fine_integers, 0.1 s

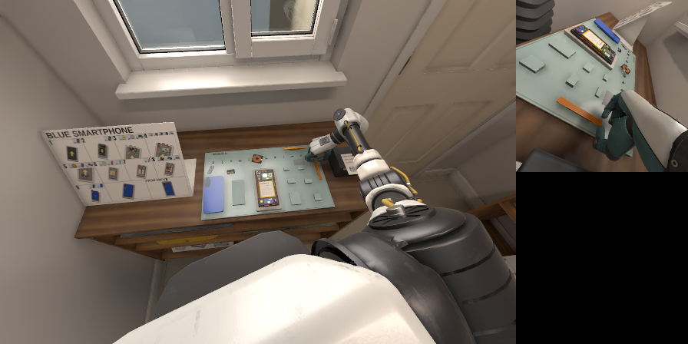R 413 -465 20, -1 -4 -100, 34 94 -4, 7, tips 17 31 106, 18 63 108, 6 44 74, -10 40 66, -22 39 59. Base. Camera 64 -33 708, 49 -21 -85, -39 -92 0
41255,-46476,2014,-5401,-30884,579,736,1737,3103,10635,1773,6297,10764,633,4380,7389,-981,4012,6583,-2150,3917,5945,0,0,0

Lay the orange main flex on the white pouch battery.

41266,-46421,1621,-5401,-30882,575,749,1740,3080,10646,1725,6307,10760,629,4355,7384,-982,4013,6592,-2110,3916,5875,-1,0,0
